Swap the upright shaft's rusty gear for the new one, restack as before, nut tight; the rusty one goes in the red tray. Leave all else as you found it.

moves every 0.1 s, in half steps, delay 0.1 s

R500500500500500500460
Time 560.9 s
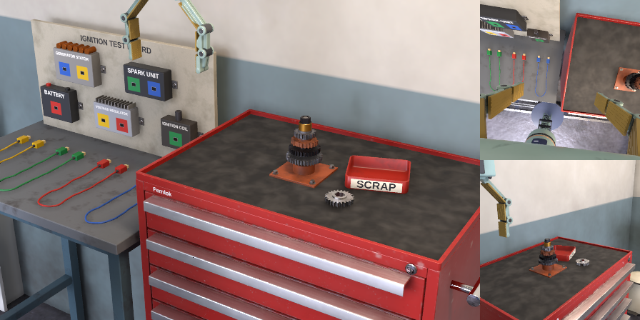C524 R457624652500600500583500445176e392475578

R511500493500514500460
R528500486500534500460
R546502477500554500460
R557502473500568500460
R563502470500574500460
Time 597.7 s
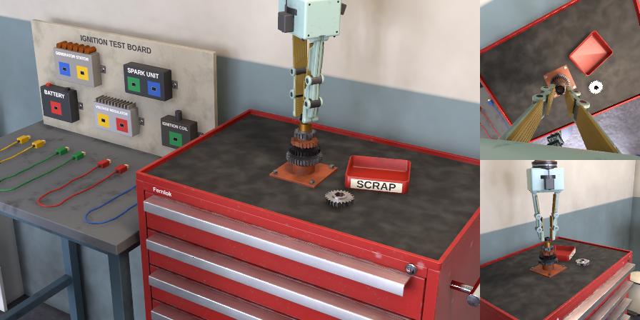C524 R532637617500600500532500405029e438496571

R500500500500586500500
R500500500500586500500
R500500500500586500500
R500500500500588500500
R500500500500588500500
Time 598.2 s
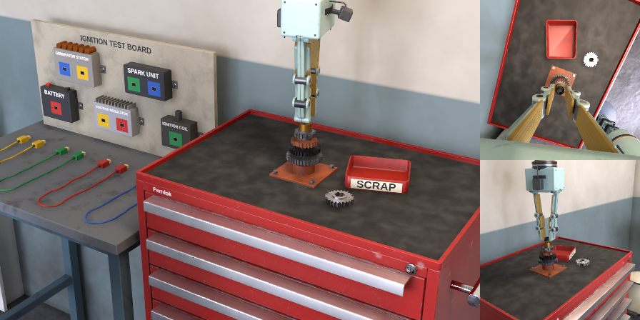C524 R532636617500600500456500410029e438496571

R500500500500586500500
R500500500500586500500
R500500500500586500500
R500500500500586500500
R500500500500586500500
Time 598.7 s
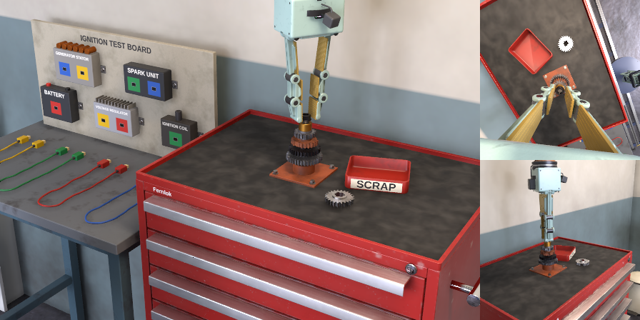C524 R532636617500600500403500475029e438496570

R500500500500586500500
R500500500500586500500
R500500500500586500500
R500500500500578500500
R500500500500548500500
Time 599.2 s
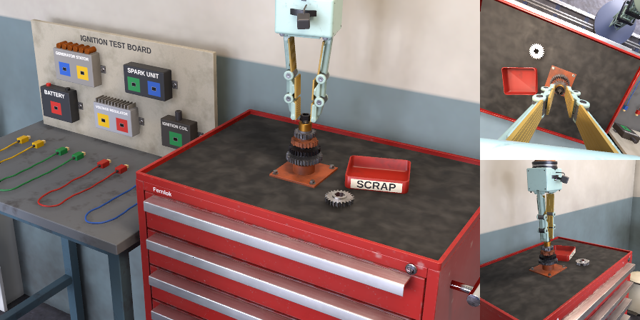C524 R532637617500600500410500543029e439496570

hold
hold
R500500500500498500471
hold
hold
hold
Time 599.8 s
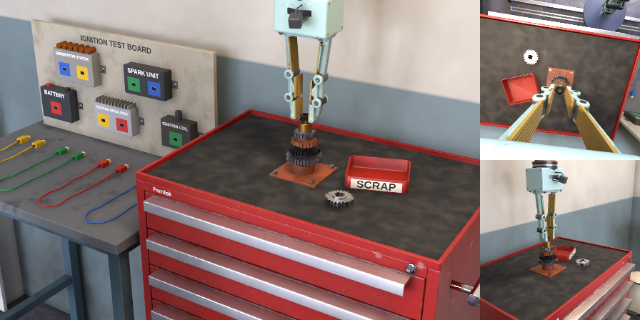C524 R532637617500600500416500555025e439496570

hold
R500500500500480500500
R500500500500446500500
R500500500500420500500
R500500500500414500500
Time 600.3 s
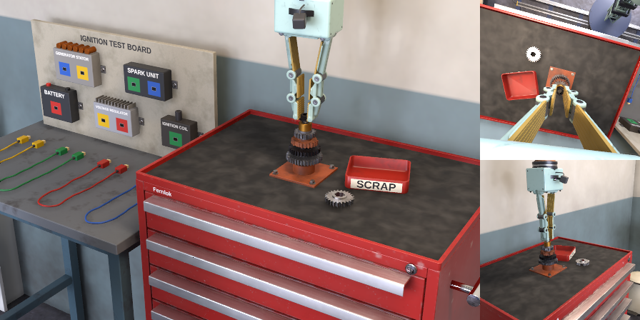C524 R532637616500600500405500533018e439496570

R500500500500414500500
R500500500500414500500
R500500500500412500500
R500500500500412500500
R500500500500414500500
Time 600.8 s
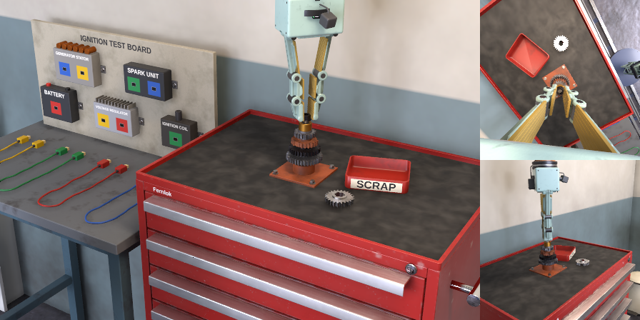C524 R532636616500600500410500456018e439496570

R500500500500416500500
R500500500500414500500
R500500500500414500500
R500500500500414500500
R500500500500414500500
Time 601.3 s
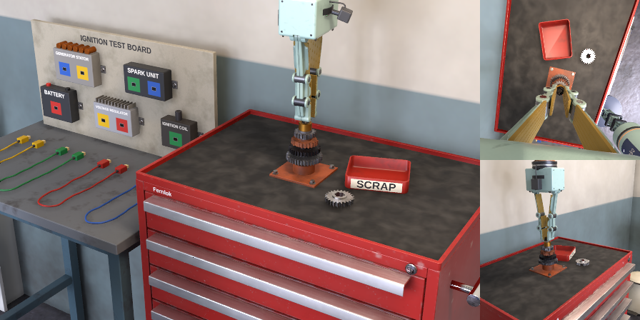C524 R532636617500600500459500409018e438496571

R500500500500414500500
R500500500500414500500
R500500500500414500500
R500500500500414500500
R500500500500412500500
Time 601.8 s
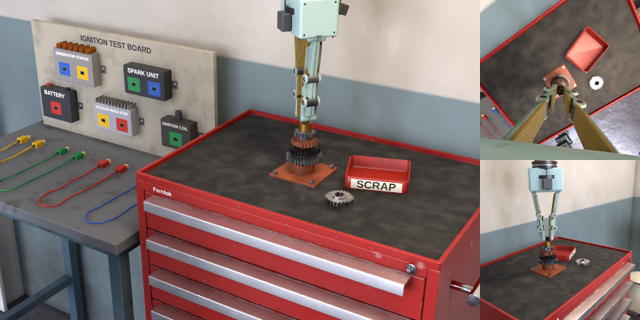C524 R532636617500600500535500406018e438496571

R500500500500414500500
R500500498500414500500
R500500498500414500500
R500500498500414500500
R500500500500414500500
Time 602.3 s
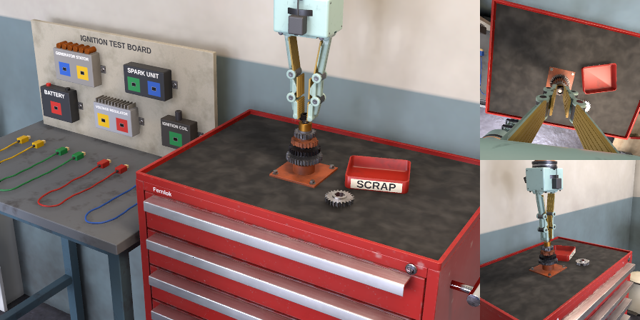C524 R532636617500600500591500458018e438496570

R500500500500414500500
R500500500500414500500
R500500498500412500500
R500500498500414500500
R500498500498414500500
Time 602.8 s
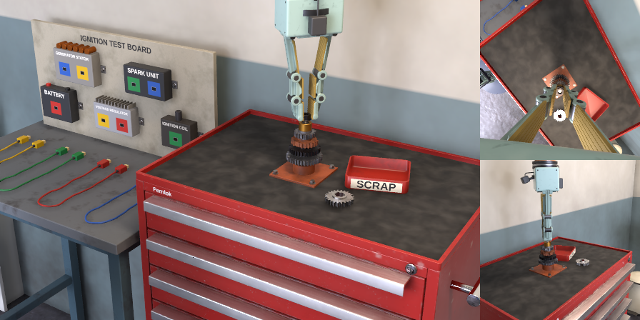C524 R532636617500600500594500534018e438496570

R500498500498418500500
R500496500500444500500
R500496500
hold
R500498500500500500500
